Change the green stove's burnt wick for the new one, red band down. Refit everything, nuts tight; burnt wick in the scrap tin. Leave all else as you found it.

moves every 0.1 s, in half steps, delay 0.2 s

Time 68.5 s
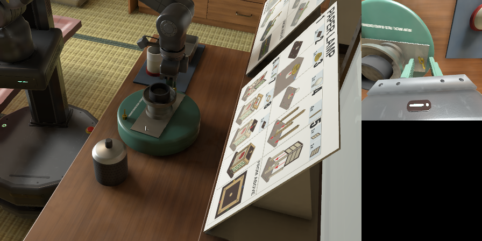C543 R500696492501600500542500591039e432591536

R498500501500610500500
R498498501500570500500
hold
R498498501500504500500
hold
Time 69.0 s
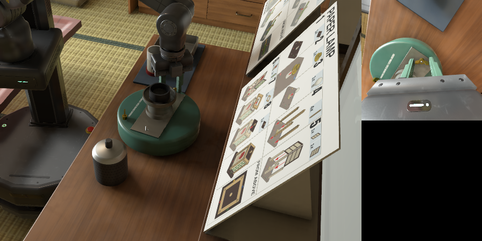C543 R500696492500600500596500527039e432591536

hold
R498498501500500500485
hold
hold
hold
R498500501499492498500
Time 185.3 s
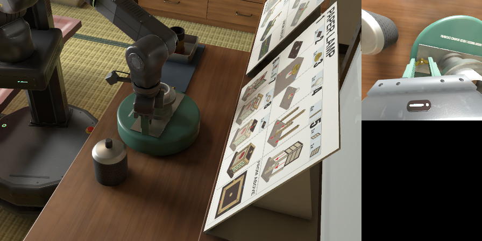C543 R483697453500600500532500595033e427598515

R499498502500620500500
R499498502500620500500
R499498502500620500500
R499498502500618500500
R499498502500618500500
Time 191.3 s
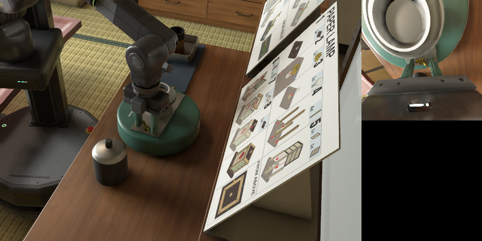C543 R483697453500600500594500466039e427598515

R497498503500392500500
R499498502500392500500
R499498502500390500500
R498498501500390500500
R498498501500390500500
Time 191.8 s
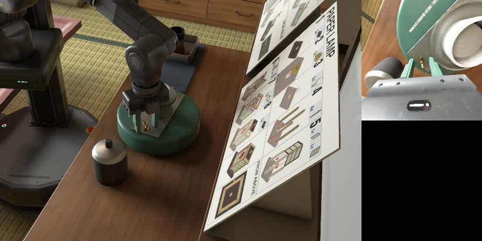C543 R483697453500600500578500563039e427598515

R498498501500392500500
R499498502499392498500
R499498502499390498500
R499498502500390500500
R499498502500392500500
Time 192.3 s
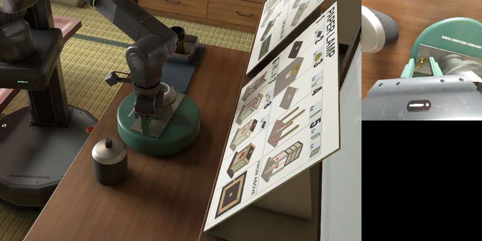C543 R483697453500600500486500599039e427598515

R498498501500392500500
R498498501498390501500
R498498501500390500500
R499498502500390500500
R498498501499392498500
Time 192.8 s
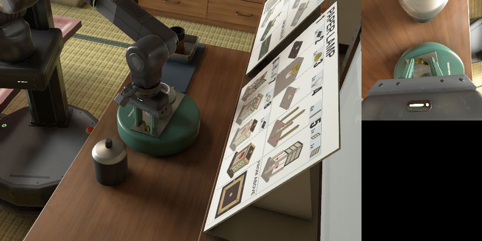C543 R483697453499600500408499539039e427598515

R499498502499416498500
R499496502500460500500
R499498502500490500500
hold
hold
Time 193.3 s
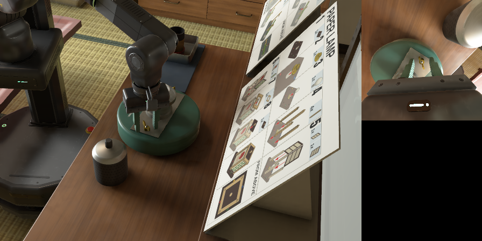C543 R483696453500600500404500471039e427598515

hold
R498496501500500500468
hold
R499498502
hold
hold
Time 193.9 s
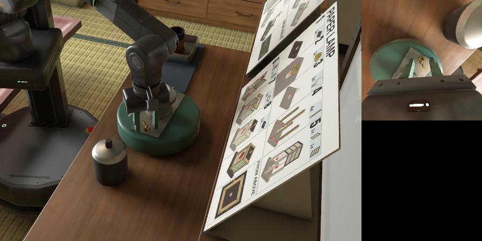C543 R483696453500600500404500471038e427598515

hold
R498498501500508500500
R498498501500548500500
R498498501500590500500
R499498502500610500500
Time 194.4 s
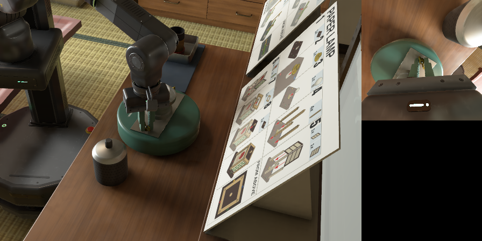C543 R483697453500600500401500485012e427598515

R499498502498614501500
R499498502498614501500
R499498502500614500500
R499498502500614500500
R499498502500614500500
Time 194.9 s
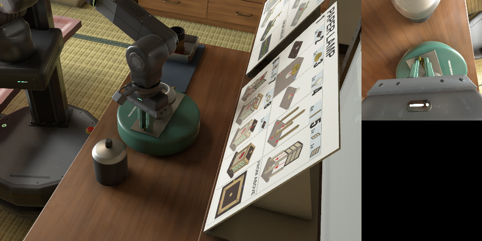C543 R483697453500600500439500579012e427598515

R499498502500612500500
R499498502500614500500
R499498502499614498500
R499498502499614498500
R499498502500614500500
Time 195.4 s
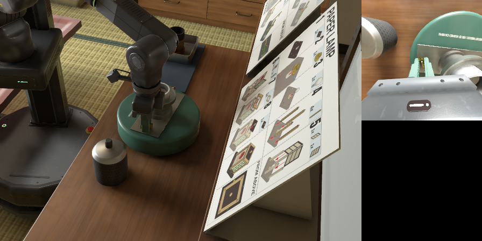C543 R483697453500600500540500592012e427598515

R499498502500614500500
R499498502500614500500
R499498502500614500500
R499496502499614498500
R499496502499614498500
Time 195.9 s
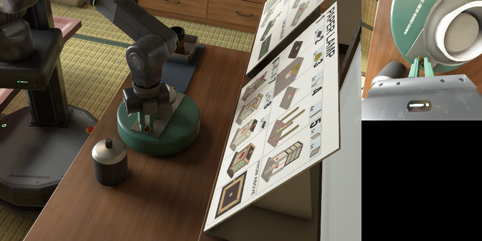C543 R483697453500600500600500509012e427598515

R499496502500614500500
R499496502500610500500
R499496502499596498500
R499496502499580498500
R499496502500572500500
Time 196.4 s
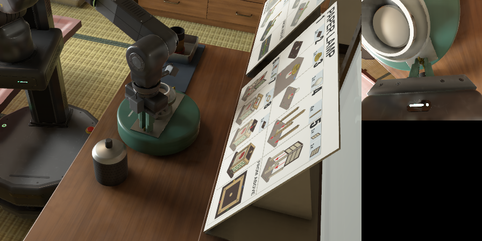C543 R483697453500600500561500421012e427598515

R499496502500566500500
R499496502500544500500
hold
hold
hold
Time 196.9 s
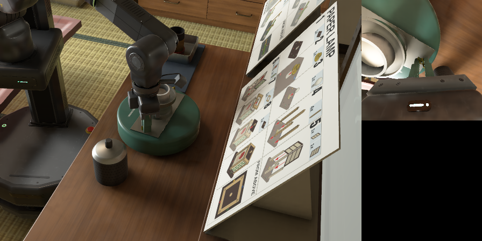C543 R483697453500600500522500402012e427598515

R499496502500504500518
hold
hold
hold
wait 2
R498488501
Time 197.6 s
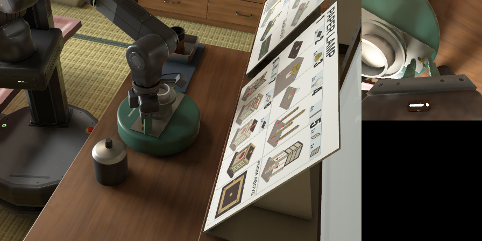C543 R483696453500600500520500402030e427598515

R498466501
R496454501501504496500
R494458500502508491500
R485466490502516483500
R469466477503526474500
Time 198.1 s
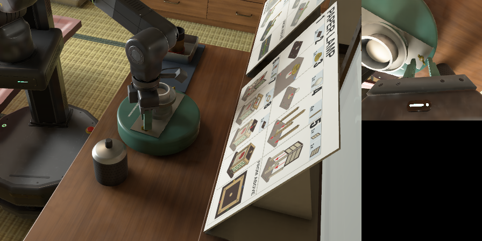C543 R483690453502600500518500402030e424594516

R450462462503534464516
R439456450499540457500
R431454444496544454500
R431456442491544453500
R435466445487544454500
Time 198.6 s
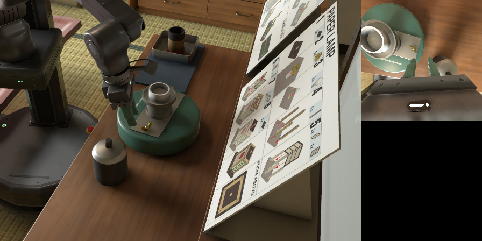C543 R472680443532595496488500401030e405582516

R443478451487542458500
R459494463487534466500
R478508481487524476500
R492512494492514488500
hold
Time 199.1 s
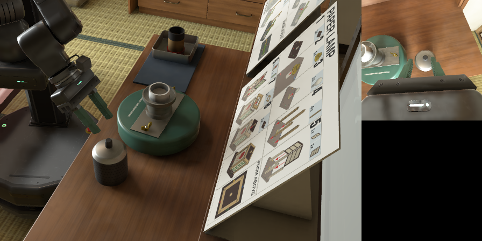C543 R458675430559575469453500412046e392575518

R498500501499500498500
hold
hold
hold
R508510498
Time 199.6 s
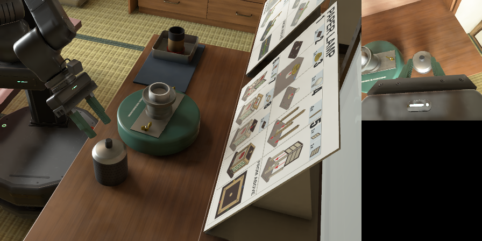C543 R457676430560572465450500413046e392575517

R517524493498500501500
R520534490
R520530488
R516524491
R511516495
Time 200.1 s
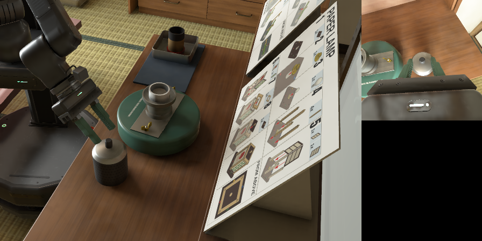C543 R461682428560572465450500413046e396579513

hold
hold
hold
R499498502500500500462
hold
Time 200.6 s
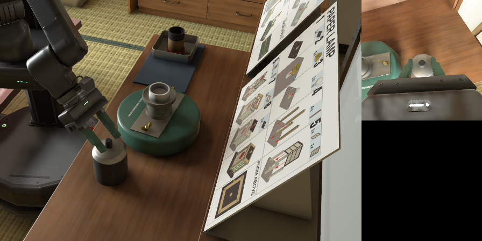C543 R463685426560572465450500413046e398581511

hold
R498498501
hold
hold
hold
hold
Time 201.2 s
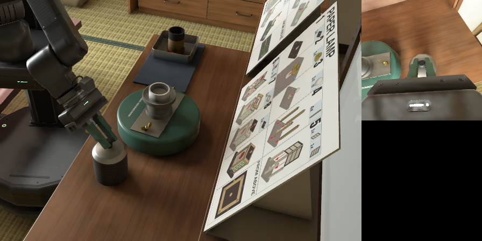C543 R463685426560572465450500413017e398581511

R499472502
R499442502500496500500
R501410504500492500500
R503392510500490500500
R513386525498488499500
R527392545498486499500
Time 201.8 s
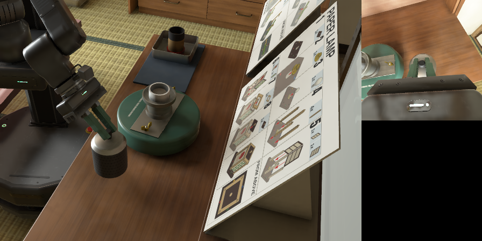C543 R464672427561573468453500412017e394576518

R542414565500486500500
R551434582500486500500
R558450592499486498500
R561458597499488498500
R562462599500488500500
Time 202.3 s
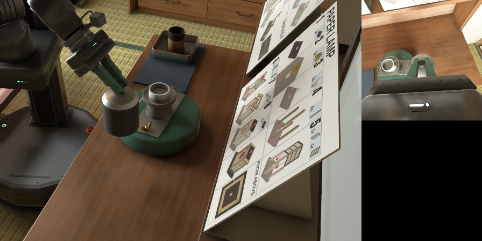C543 R474648442565572475465499406017e391569532

R562466599500486500500
R555482589500486500500
R545502575499488498500
R527520547501490498500
R510528522
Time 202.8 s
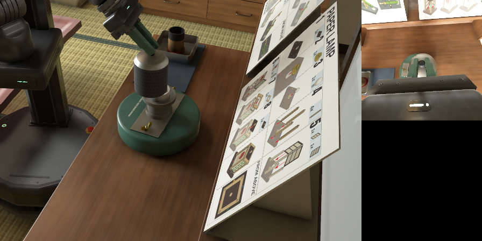C543 R491642468567572483476499403017e392566542

R502520506500496500500
R499506502
hold
hold
hold
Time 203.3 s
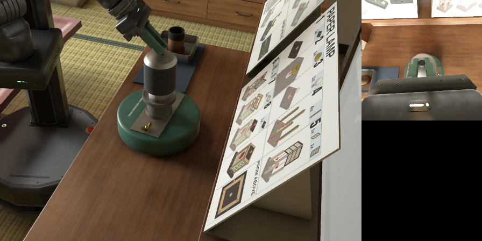C543 R494646472568572486481499402017e393567541

hold
hold
R498498499
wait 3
R502508499502500506500
R506518498504500514500
R508522500504500514500
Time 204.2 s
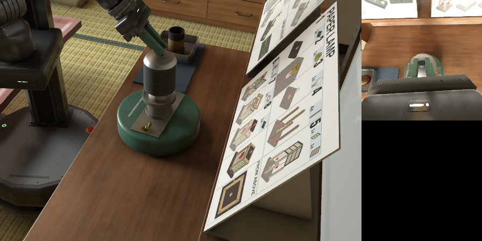C543 R494647472568572486481499402017e394567541

R506518500503500510500
R501514502
R499512502501500502500
R502506501
R508500498
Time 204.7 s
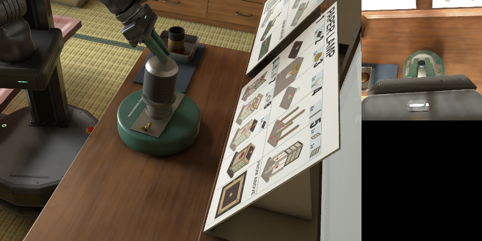C543 R496652471561579488481500402017e399570539

R500500500498500494500
R488504503497500488500
R483504505496500485500
R485504504498500486500
R490502503
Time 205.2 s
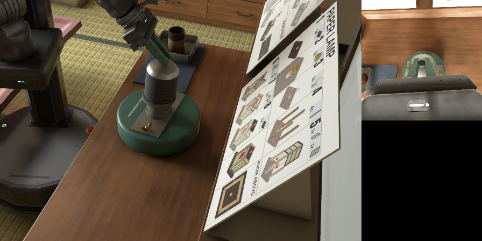C543 R495654471565575487481500402017e397569539

hold
hold
R498498501500500500519
hold
hold
hold
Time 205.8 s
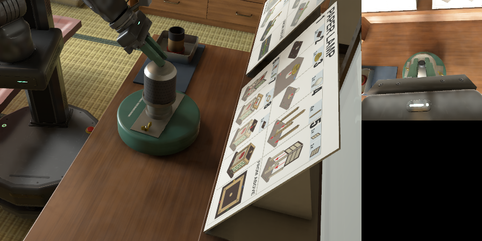C543 R494655472568572487481500402019e396569539

hold
hold
R492488502
R483468505
R465448507500500500540
R443436511500500500540
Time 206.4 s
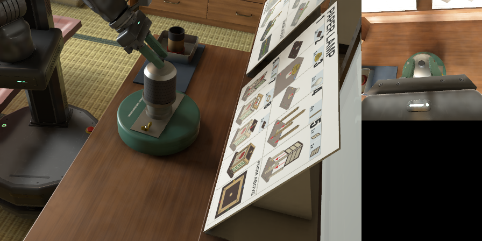C543 R493653472568572487481500402036e394568540

R429434515500500500540
R424440516500500500540
R433452514500500500540
R451466509500500500540
R472480505501500502526
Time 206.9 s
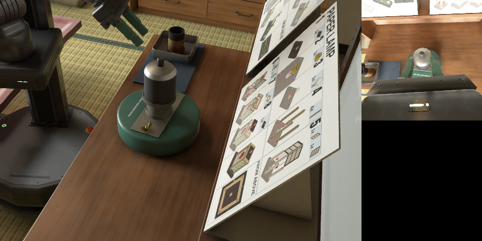C543 R477637475568572487480500402063e378562550

R488492503
R496498501500500500500
hold
hold
hold
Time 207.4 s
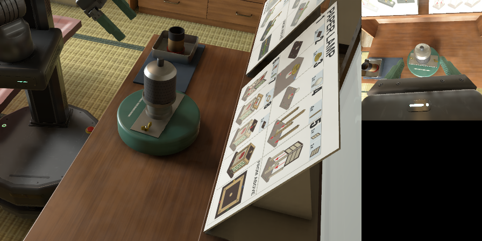C543 R472634476568572487480500402100e375561552

hold
hold
hold
hold
hold
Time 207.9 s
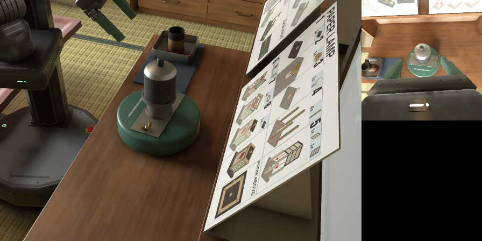C543 R472634476568572487480500402100e375561552

hold
hold
hold
hold
hold
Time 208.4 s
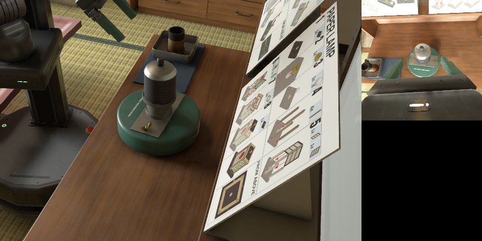C543 R472634476568572487480500402100e375561552

done
